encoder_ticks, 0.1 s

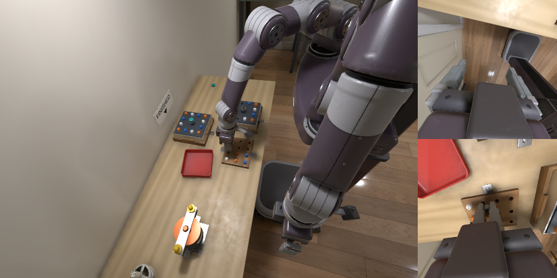R joints -47 66 5 84 0 23 47, 370 141 49, 1 1 -100, -1 -100 -1, 14. L joints 75 6 28 119 0 26 -74, 137 472 244, 0 1 -100, 0 -100 -1, 94. Torso joints 803. Base. Camera 226 624 800, 26 -54 -80, -95 -27 -12
1517,2802,2110,3009,2049,2311,2584,14,2897,2117,2370,3402,2045,2341,1201,94,803,0,0,2048

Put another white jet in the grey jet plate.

1560,2717,2142,3111,2049,2266,2540,0,2897,2116,2370,3403,2045,2341,1201,94,803,0,0,2048
